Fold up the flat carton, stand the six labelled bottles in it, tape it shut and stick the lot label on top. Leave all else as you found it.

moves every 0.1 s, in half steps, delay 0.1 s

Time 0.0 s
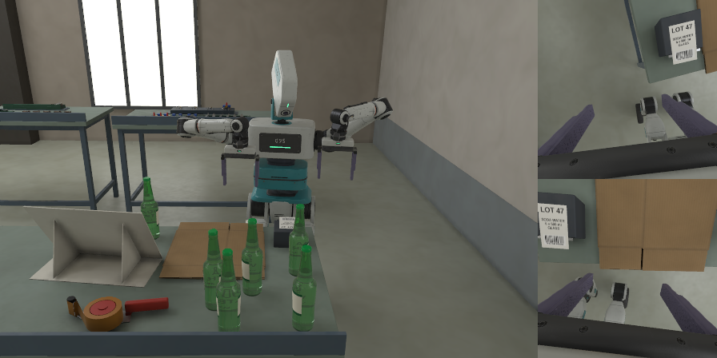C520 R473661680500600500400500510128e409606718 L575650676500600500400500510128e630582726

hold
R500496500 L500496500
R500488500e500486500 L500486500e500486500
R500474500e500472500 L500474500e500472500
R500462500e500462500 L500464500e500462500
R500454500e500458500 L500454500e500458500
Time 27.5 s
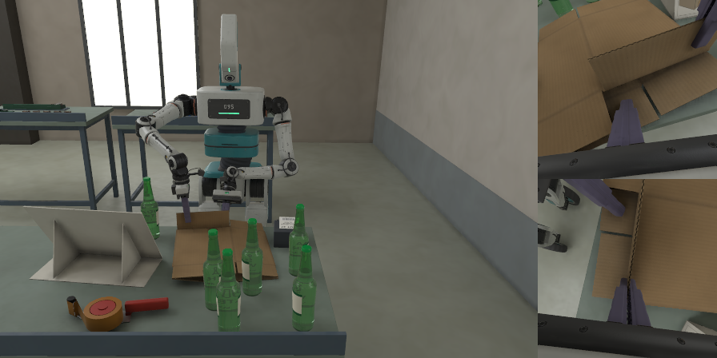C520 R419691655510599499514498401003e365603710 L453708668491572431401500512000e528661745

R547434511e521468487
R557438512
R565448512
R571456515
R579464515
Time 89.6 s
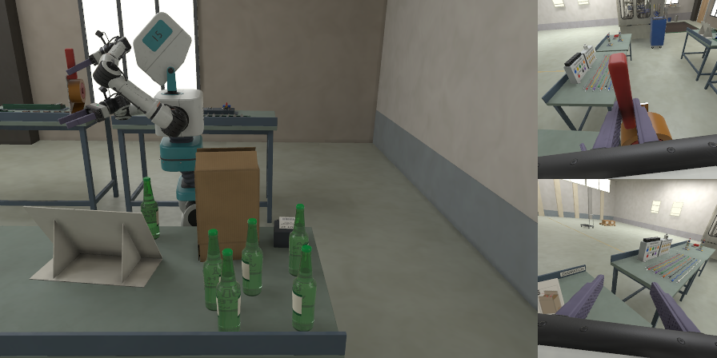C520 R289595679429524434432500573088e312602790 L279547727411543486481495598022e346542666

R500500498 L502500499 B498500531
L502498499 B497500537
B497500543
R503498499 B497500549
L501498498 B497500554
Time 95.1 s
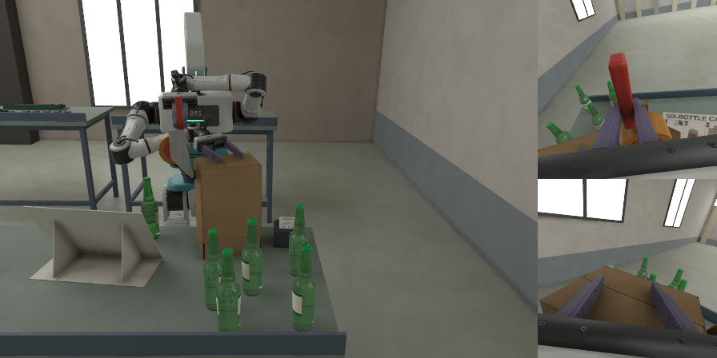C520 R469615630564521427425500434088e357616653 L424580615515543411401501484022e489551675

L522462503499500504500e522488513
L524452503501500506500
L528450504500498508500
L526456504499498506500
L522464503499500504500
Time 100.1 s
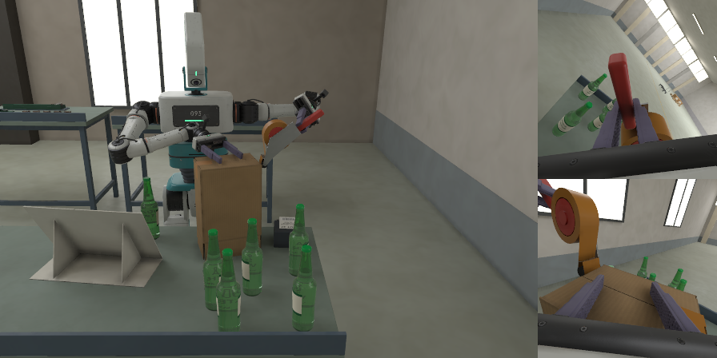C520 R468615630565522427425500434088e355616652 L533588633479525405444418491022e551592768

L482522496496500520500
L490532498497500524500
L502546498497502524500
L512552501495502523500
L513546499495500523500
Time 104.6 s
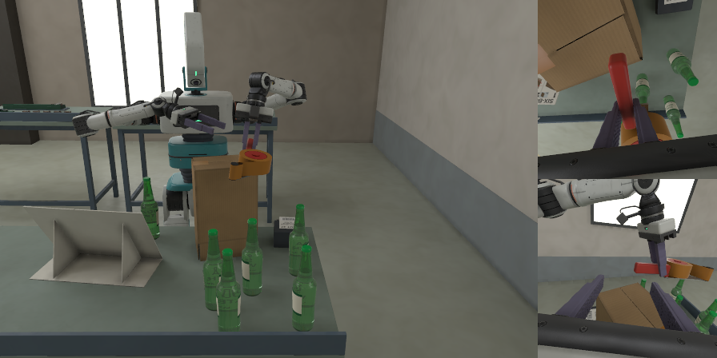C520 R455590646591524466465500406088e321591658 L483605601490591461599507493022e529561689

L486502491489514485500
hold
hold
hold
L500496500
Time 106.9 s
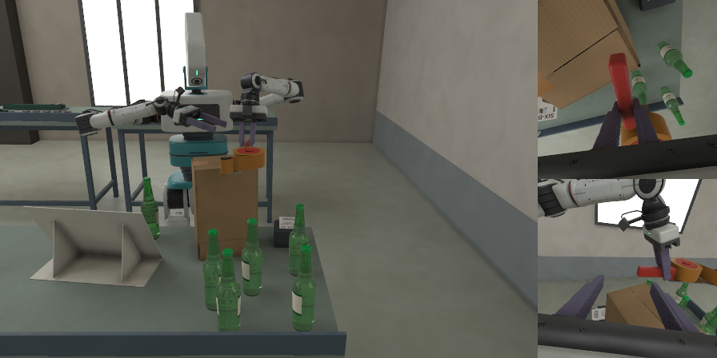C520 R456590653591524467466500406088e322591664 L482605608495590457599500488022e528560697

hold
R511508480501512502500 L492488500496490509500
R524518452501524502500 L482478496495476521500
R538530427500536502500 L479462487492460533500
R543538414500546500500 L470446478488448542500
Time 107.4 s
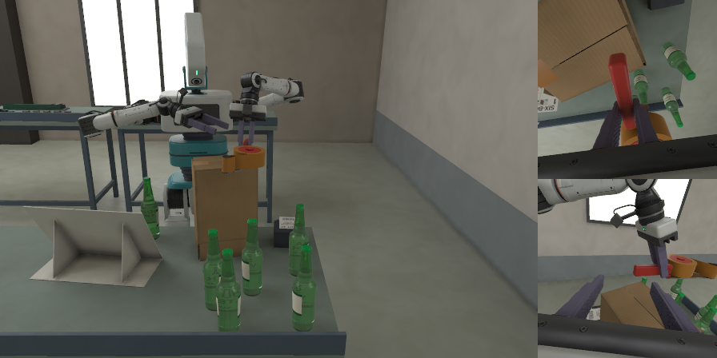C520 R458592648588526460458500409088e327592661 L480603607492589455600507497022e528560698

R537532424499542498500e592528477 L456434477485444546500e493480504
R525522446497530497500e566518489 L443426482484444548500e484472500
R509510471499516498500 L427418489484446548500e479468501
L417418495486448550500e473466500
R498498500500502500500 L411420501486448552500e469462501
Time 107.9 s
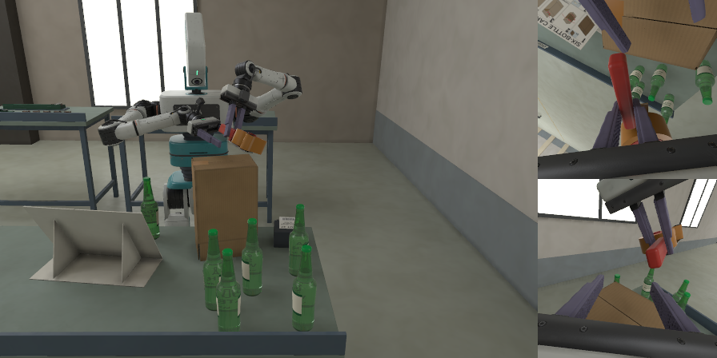C520 R466599631572525435433500426088e347599655 L467586602483578440576549542022e525555698

L410422505486448552500e463460499
L411426510487450553500e459458500
L410430514487452554500e452458501
L416438515487452556500e450458504
L424444517488452557500e445460505
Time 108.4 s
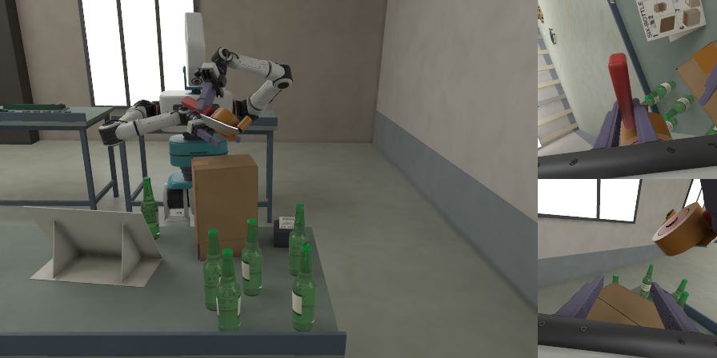C520 R466599631571525434432500426088e347599655 L442565604481561423515579559022e514544698

L434452519490452557500e442462503
L440458519490452557500e439466504
L451466517490452557500e439470504
L461472515490452557500e439474504
L472480516492452558500e442478503
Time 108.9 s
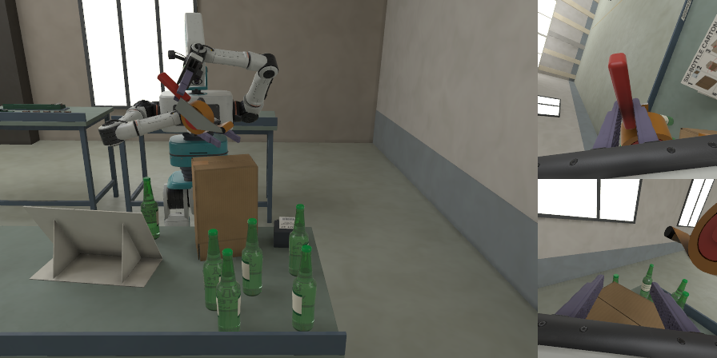C520 R466599631571525434432500426088e347599655 L424553609490546412446572544022e498534700

L480488516492452558500e442484503
L488492514492452558500e446490502
L497498512492452558500e451494499
L504500509495450556500e453496497
L506504510495452554500e453498497
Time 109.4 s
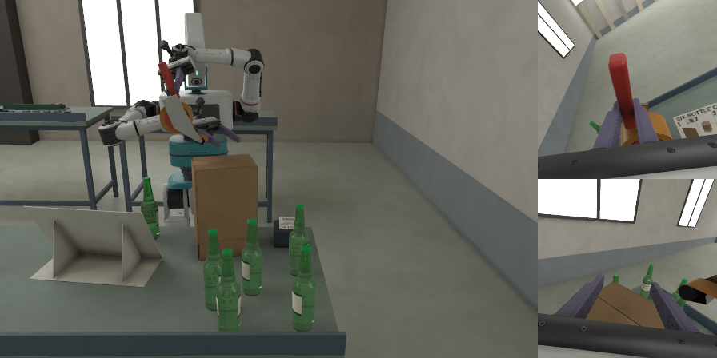C520 R466599631571525434432500426088e347599655 L419550613508540409405530504022e484531700

L500500508496462544500e461500499
L497496505497474530500
L497494503498486516500
hold
hold
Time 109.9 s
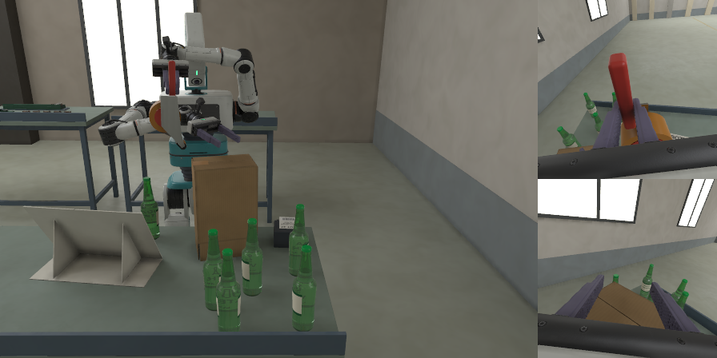C520 R466599631571525434432500426088e347599655 L419550614522543413404495474022e474531700

hold
hold
R499510504
R498522508 L500502500500500502500
R497538514 L500524500
R496548518 L500550500500500500500
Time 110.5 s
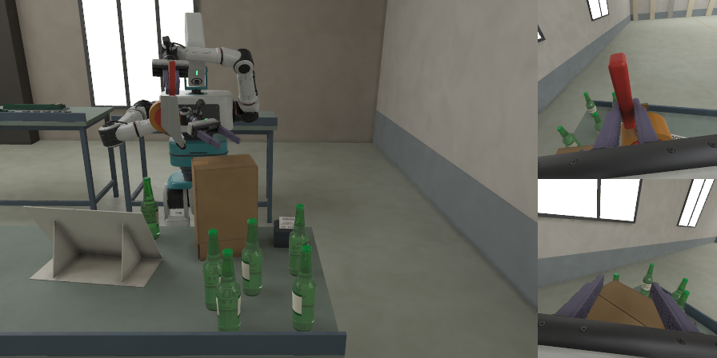C520 R466601631571525434432500426088e347600656 L419551614522543413404495474022e475531700

R496550516 L500580500500500498500
R498544510e494526507 L498598500503500497500e499518479
R499538504e495520505 L498588500503500495500e490516483
R500530502e497518505 L498566501504500493500e487514485
R500522502e497514503 L507548504503500495500e498510489
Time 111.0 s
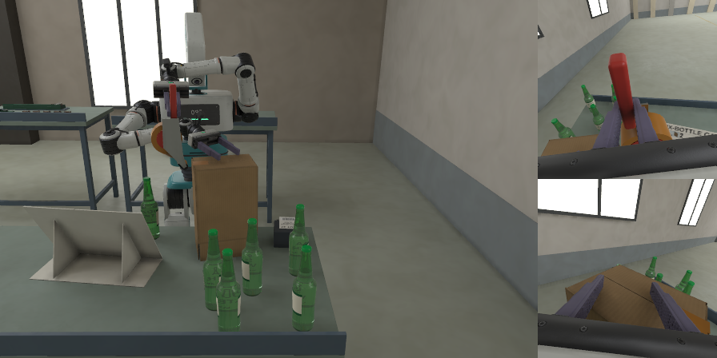C520 R465614635571524434432500426088e346610658 L419573614523544413404498474022e475536694

R500518502 L519536507501500496500
R500518500 L527518508500500498500
L527502507
L525480506501498502500
L525462506500498502500
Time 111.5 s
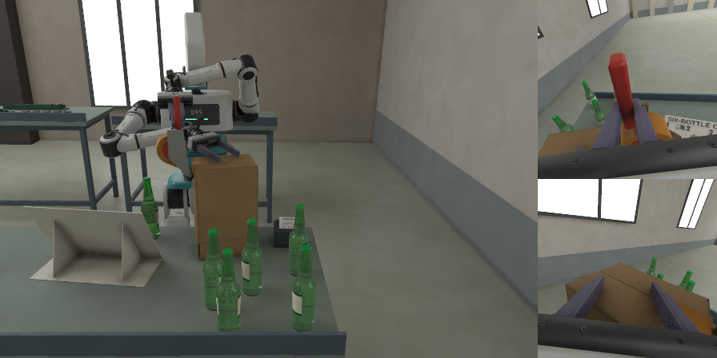C520 R465615635572522434433500426088e346611658 L423580615523544413403499474022e479536694

L525450506499498504500
L527450507497498505500
L526454504497498505500e524486520
L526462504499498504500e522486520
L531472507499498504500
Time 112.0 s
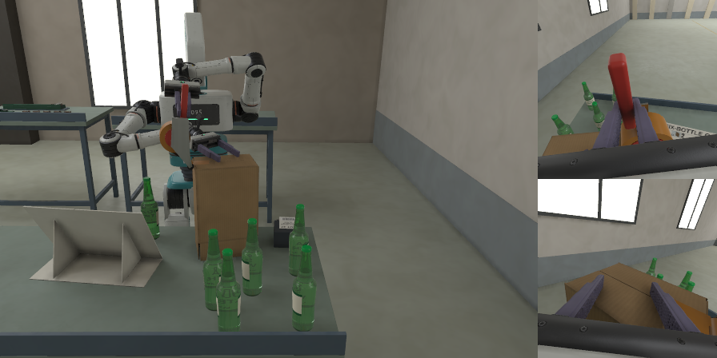C520 R465615635572522434433500426088e346611658 L428569617519544412404489474022e488534697

L535486508497500505500
L535502508496500507500
R500516498 L531512507498500510500
R499500498 L525512506498500508500
R500484502 L519512505501498504500
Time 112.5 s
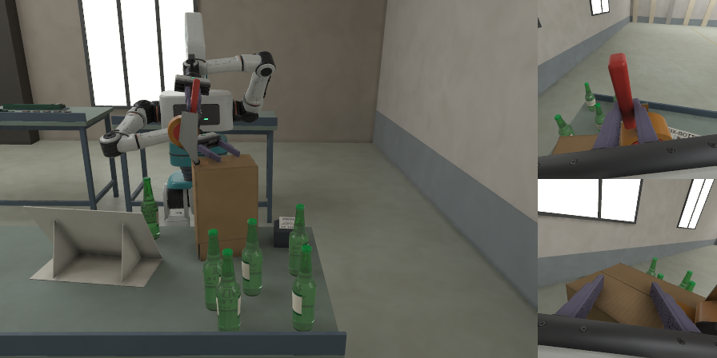C520 R465615635572522434433500426088e346610658 L437566619516542411405482474022e500534701

R500474518501494502500 L514512501501498502500
R497478540500488500500 L510512502501500502500
R491490564500482500500e477490503 L508512502501500502500
R490500576500480500500e473490502 L508512502501500502500
R490512559500482500500e474502506 L510512500501500502500
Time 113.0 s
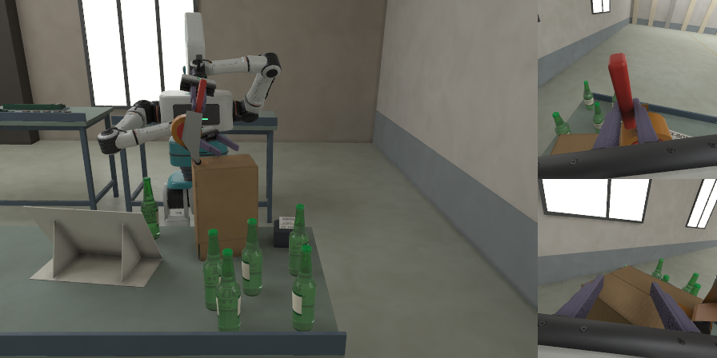C520 R464611644577524441439500421088e343607658 L441566620515542410406477474022e503534701

R496520536500486500500e475516509 L516514502501500502500
R498528516500490500500 L523514506501500504500
R501532504 L533516508501500504500e536508515
R500520498 L543518510501500506500e546512521
R500518498 L553518513502500509500
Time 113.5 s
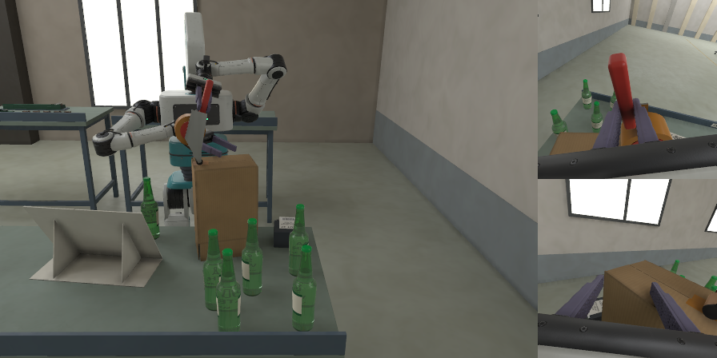C520 R463615653583522449448499414088e338611660 L446566622512541409408471475022e510536704

L557520512502500509500
L559520512500500508500
L558522514500498508500
L554522513501498506500e550528531
L534520506e528514521
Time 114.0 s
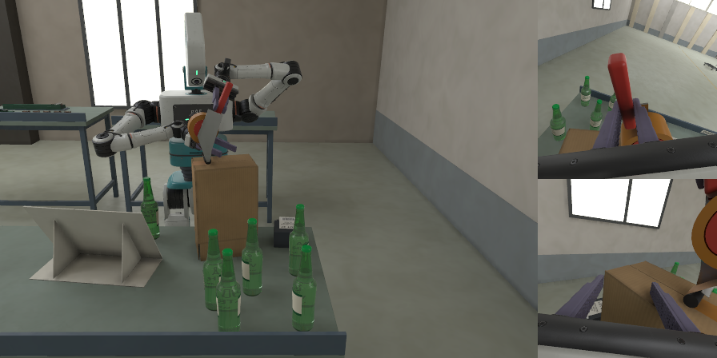C520 R463615653583521449448498414088e338611660 L460568626506539408412458477022e527544711

L513516499505500495500e505502505
L503516497
hold
L507518498
L528528503505500495500
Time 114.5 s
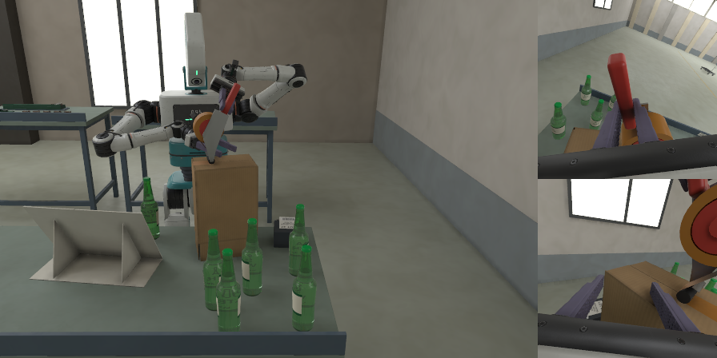C520 R463615653583521449448498414088e338611660 L464568627505538408414455477022e531546715

L554538507506500499500
L565542511506500501500
L563538513506500501500
L561534512507500504500e540542547
L561530512507498504500e539542551
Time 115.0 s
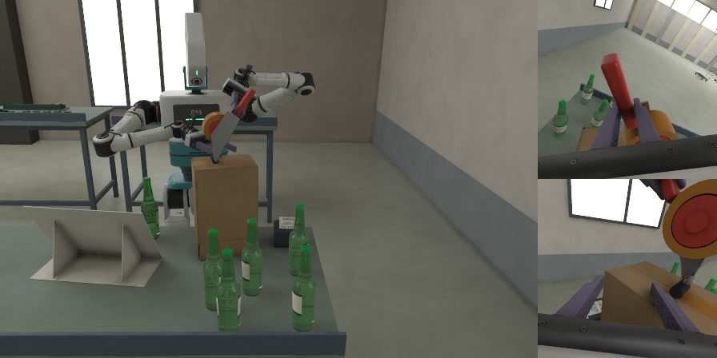C520 R463615653583521449448498414088e338611660 L477572630501536407418447479025e545560726

L562530515505498503500e533548551
L560530514503500503500e531554553
L561530512503500505500
L555528511503500503500
L535524506
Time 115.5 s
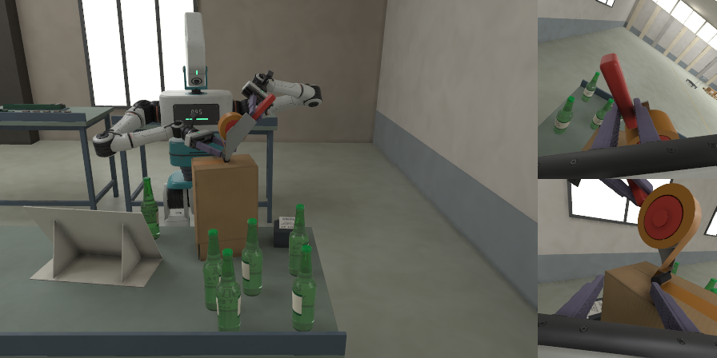C520 R463615653583521449448498414088e338611660 L492575634497533406425437480025e553573739

L514518501506498493500
hold
hold
L524520502505500497500
L547526509503500503500
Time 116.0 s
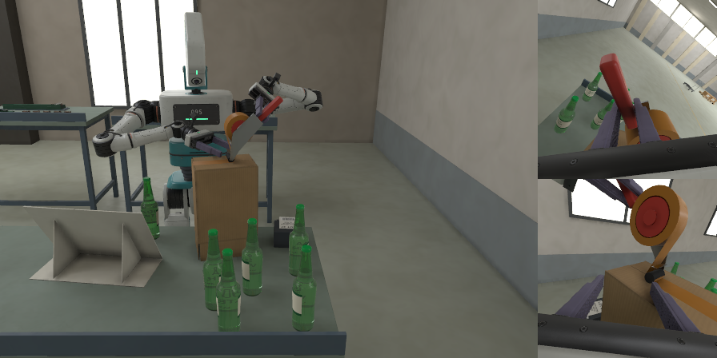C520 R463615653583521449448498414088e338611660 L497577635496533406427434480025e555580746

L558526514503500503500
L556524513503500503500
L551524510504500501500
L547522509502500500500
L543520508502500499500
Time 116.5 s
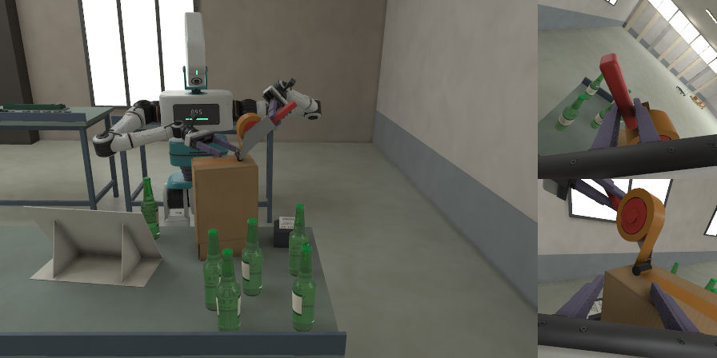C520 R463615653583521449448498414088e338611660 L510580639493530405434427482025e555591758

R500514498 L537518507504500499500
R501498496 L524518502505498497500
R501482496508502502500 L513516499503498497500
R503474486504508501500
R505480472502512500500
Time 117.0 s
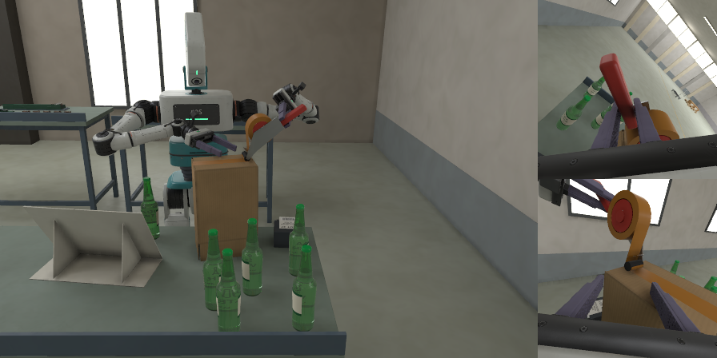C520 R463613653582524449447500415088e340608659 L517582641491528404439423483025e554597765

R509490445502518500500e525488491 L504512499504500493500e501504494
R512498425500520500500e527490492 L506514499503500495500
R505510429500518500500 L506512499
R497522446500514500500 L506508499
R495528470500508500500 L510506500
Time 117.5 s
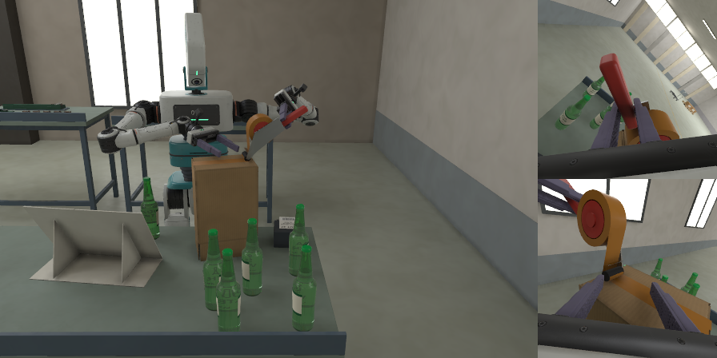C520 R465612638574524437435500424088e344607657 L518583641491527404440422483025e554600765

R498530489 L518504504
R500520498 L525500506
R500518500 L530498505503500495500
L535512506501500502500
L537530507498500508500
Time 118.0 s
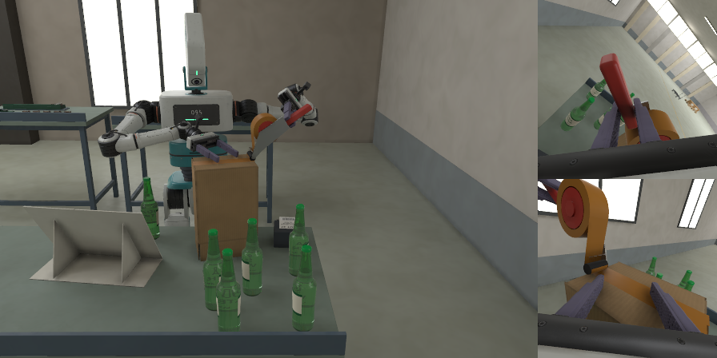C520 R464615634572522434433500426088e344611658 L524582643491529405439423483024e553602768

L526534504495500511500
L510534502494500515500
L494530499494500517500
L488526497494500517500
L496534499496500518500
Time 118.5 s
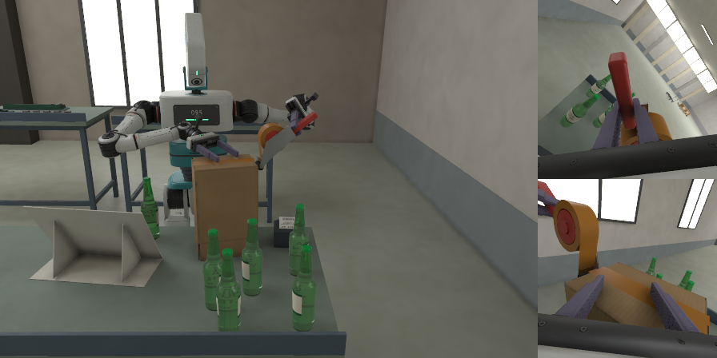C520 R464615634572522434433500426088e344611658 L528592643488525404447416485022e549608775

L510548502496500518500e481526526
L512554503495500521500e478530530
L516548504495500521500e479528526
L527528507496502516500e484522517
L547498511498500508500
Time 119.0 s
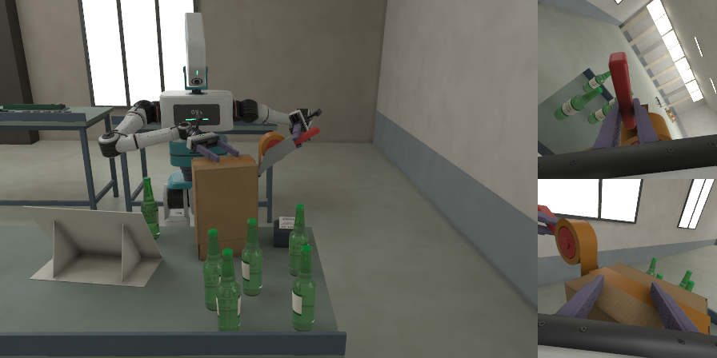C520 R464615634572522434433500426088e344611658 L531603644486520403458410488022e545613781

R500508500 L566452518500498498500
R500496502 L572412519502498492500
R494474507501496502500 L558402516503500488500e522480468
R487452513500488502500 L538414511501500488500e520478468
R471458528500472502500 L514432503496506483500e516482475
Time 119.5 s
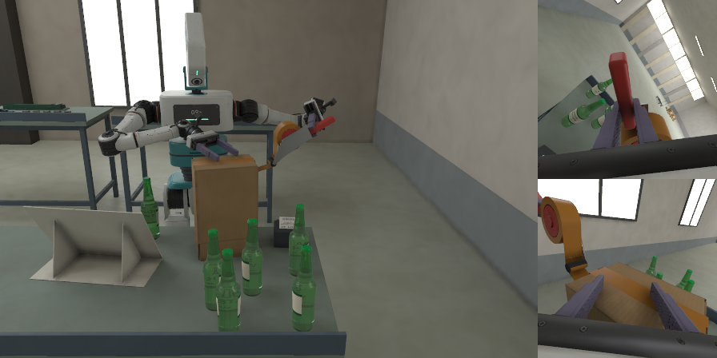C520 R464613635573524435434500425088e343609658 L546590648485523404455412486022e547612778

R457472541502458500500 L489452493490516473500
R452478548502452500500e379448543 L459470482488526456500
R453478549500452500500e396432549 L437484473489534442500
R462484540500464500500e422438541 L427502468490538438500
R474488525500476498500e451448532 L426518466488540438500
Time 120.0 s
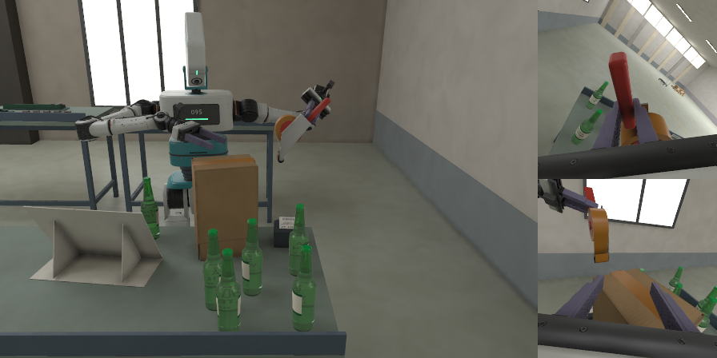C520 R453604645590525465464500407088e318595666 L540579646475523406425434504022e551606770

R489494512e478470515 L427526468488540438500
R497498503500496500500e493490504 L430528473488542438500
R500500502 L435528478486544439500
L441528480485546441500
L449526482483546441500
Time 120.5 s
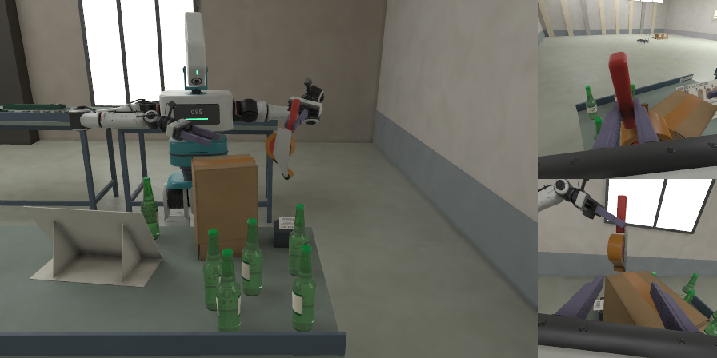C520 R450602649594524476475500403088e311588670 L519587637455536418412496547022e555594759

L453524483483546441500
L458520486483546442500
L464518487483548442500
L468516486481548442500
L471516485481548442500
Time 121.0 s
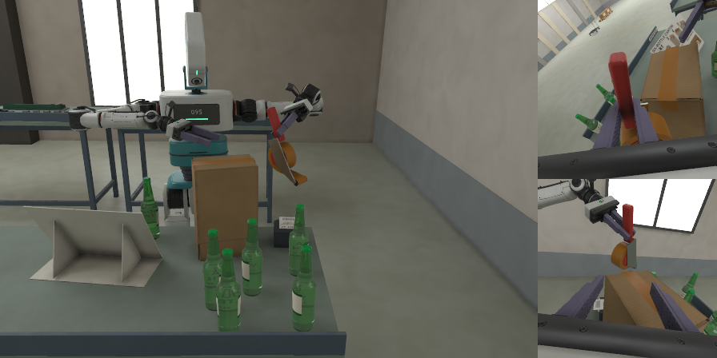C520 R450602649594524476475500403088e311588670 L508592633446550433447542574022e555583749

L473514483481548442500e488452448
L476512482481548442500e484450447
L478512482483550441500e480452446
L476514480483550441500e477456443
L475512474483550442500e473460442
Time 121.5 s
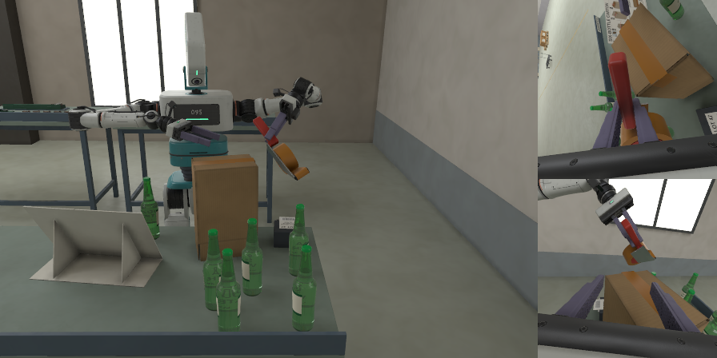C520 R450602649594524476475500403088e311588670 L500598627452571449522566572022e550568731

L476512472484552445500e469462441
L474512469484552445500e464462442
L471514466484552445500e461464441
L468514463484554445500e455468440
L465516459486556445500e451472439
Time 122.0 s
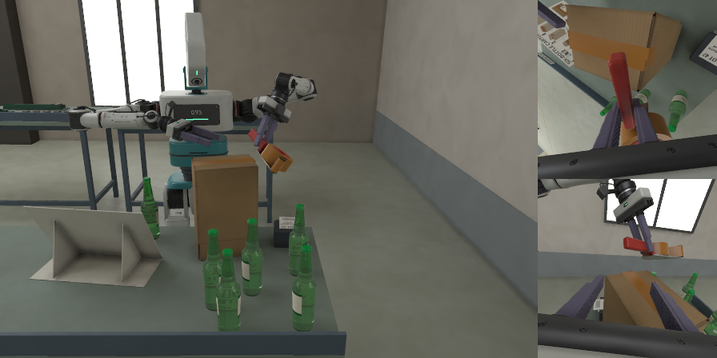C520 R450602649594524476475500403088e311588670 L493602620468585457577550541022e542560717

L463518456486556445500e447476440
L460516453485554449500e445478446
L466512463487542460500
L477504474487528470500
L491500487492514484500
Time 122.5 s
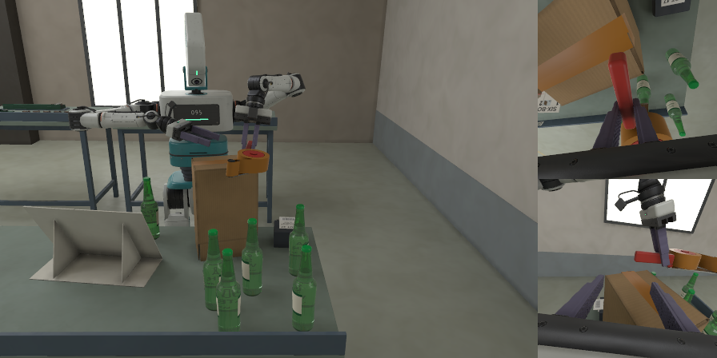C520 R450602649594524476475500403088e311588670 L483607608489590459599508491022e527554701

hold
L500496498496500501500
hold
hold
hold
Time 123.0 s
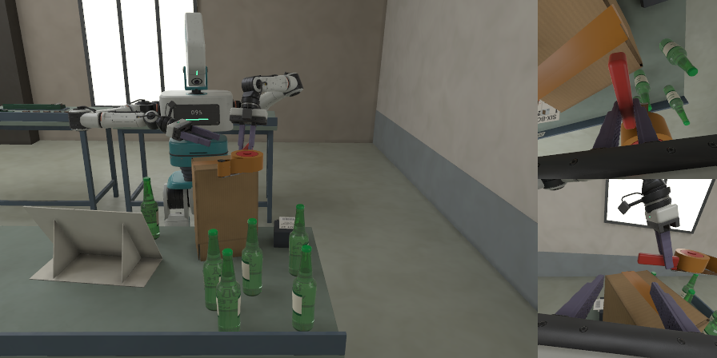C520 R450602649594524476475500403088e311588670 L481607607492590456599501485022e526554700

L500498502496500499500 B500500496
B500500489
L500496500 B500500481
B500500473
R498500500 L498496500 B500500466
L496496499 B500500459
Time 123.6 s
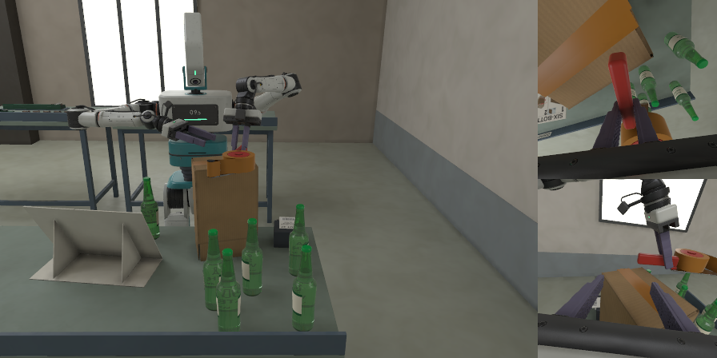C520 R444602647592524471470500405088e307588676 L474607603490589456598501479022e523554695

B500500452
B500500445
B500500440
R498500502 B500500435
B500500431
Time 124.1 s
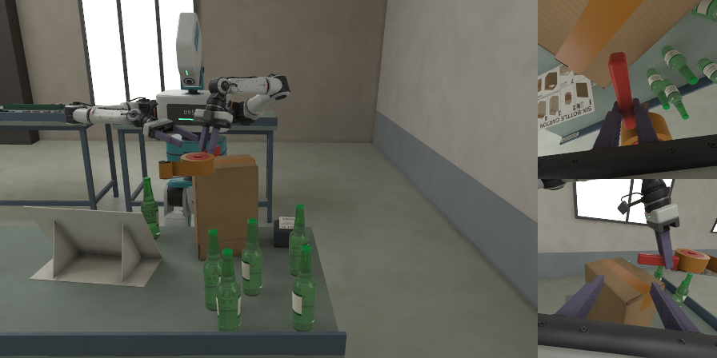C520 R423602644585524453452500412088e294588699 L443607595482589459592501461022e509554675

L498496500 B500500427
B500500424
L498496500496502501500 B500500421
B500500419
B500500419
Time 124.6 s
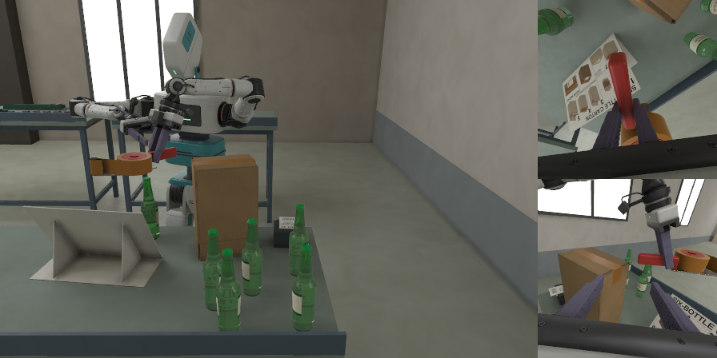C520 R389602647566524429427500432088e283588744 L392607595470589467575501433022e477554648

B500500419
B500500419
B500500420
B500500423
B500500426
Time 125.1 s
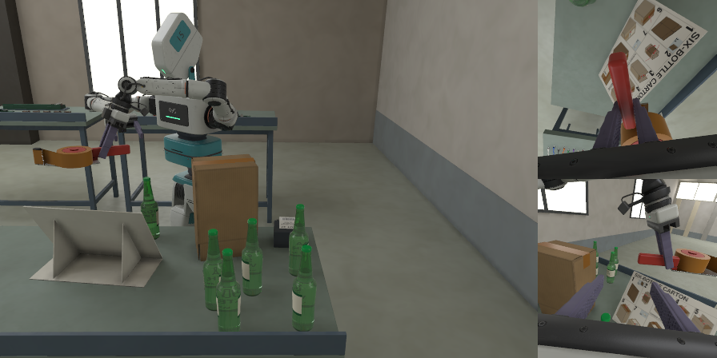C520 R360602659544524413411500455088e285588778 L349607608462589477553500415022e449554636

B500500429
B500500433
L503496500499500501500 B500500438
B500500444
B500500450
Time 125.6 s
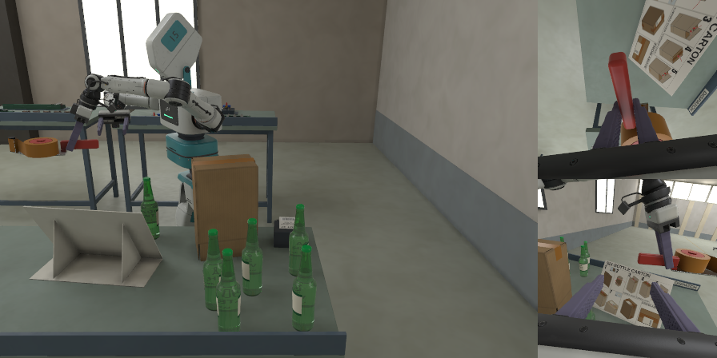C520 R338602678519524405402500480088e297588811 L314607631457590488529500404022e417554632

B500500457
B500500464
R501498498 L501496498499498504500 B500500471
B500500478
B500500486
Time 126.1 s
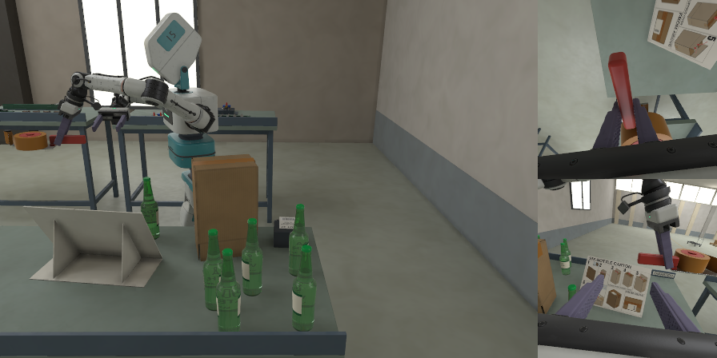C520 R326602691503524403400500496088e309588831 L295607649455589495513500401022e397554633

R501500498 L502498497 B500500494
hold
hold
R502500501
hold
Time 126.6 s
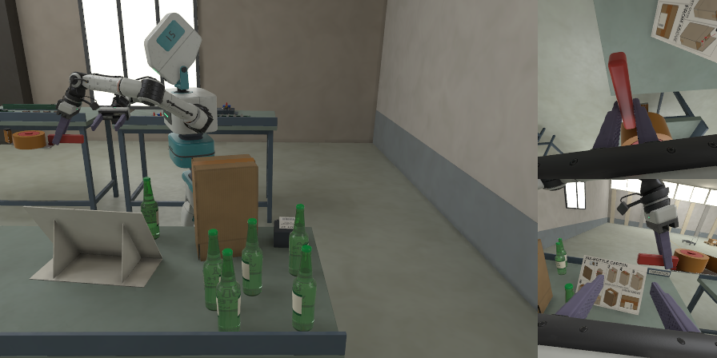C520 R325602693502524403400500498088e309588832 L294607651455589495511501401022e396554633

hold
hold
L500520500
L500548500
L498582499
L496602500e485532490
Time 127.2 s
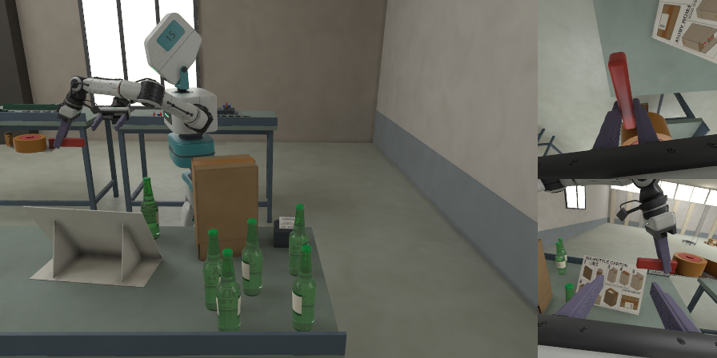C520 R326602693502524403400500498088e309588832 L293613651455589495511501401022e396556632

L496614500500498500500e483532493
L496612500e481536494
L498614499499500502500e482542492
L500614500e481544494
L500612500e476546498
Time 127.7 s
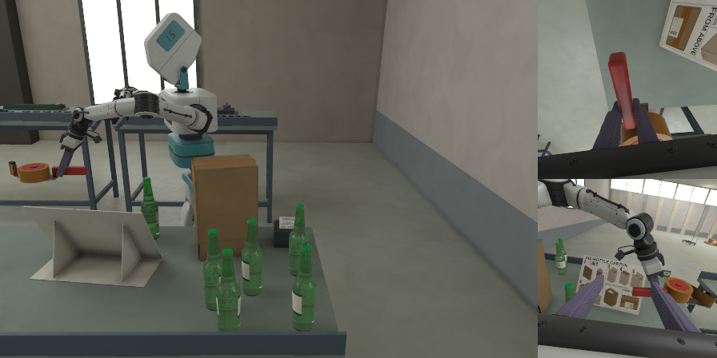C520 R326602693502524403400500498088e309588832 L292647651456590495512501401022e390569629

L501612498e474546502
L503612499e479564497
L505612498499498502500e480572498
L505612498
L507610499498498504500
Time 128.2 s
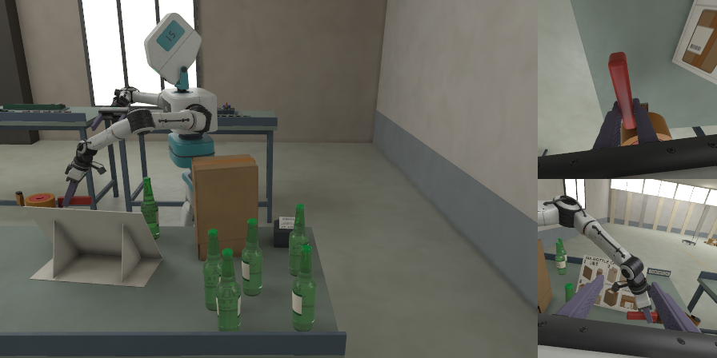C520 R326602693502524403400500498088e309588832 L293680651457590495513500401022e383586630

L506598501
L502582501499498502500
L498564499e492556510
L499550497e496550507
L499530497e497528505
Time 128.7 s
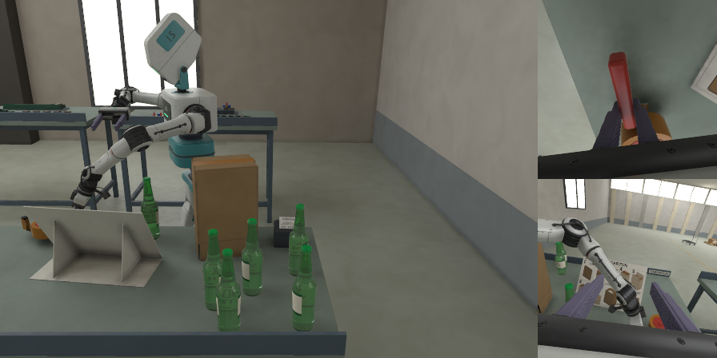C520 R325602693502524403400500498088e309588832 L294703651457590494514500401022e380599632

L498512499e499514502
L500502500
L501498498
hold
hold
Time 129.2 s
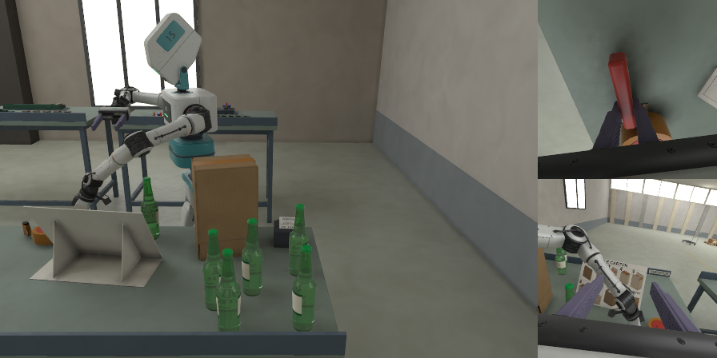C520 R326602693502524403400500498088e309588832 L294708651457590494514500401022e380603633

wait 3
L498498499
hold
hold
L498496499
hold
R500500500500500500460 L498498499500500500530
R500500500500500500460
R502500501500500500460
